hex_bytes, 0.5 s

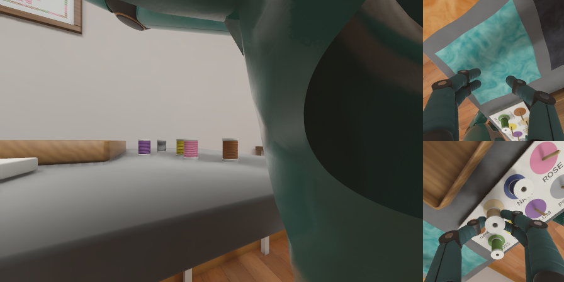R -372 -40 66, 0 100 0, 95 0 -31, 23, tips 0 -20 145, 12 20 146, -12 20 146. L -651 -83 -56, 0 100 1, 14 -1 99, 43, tips 0 31 145, 12 -30 146, -12 -30 147. Base. Head -43 0. Camera 39, 0 0 100, 100 0 0

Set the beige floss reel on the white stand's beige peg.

7FF7FF88D800800800EF9800800800800800800800800800800800800800800800A73800800800800800800800800800800800800800800
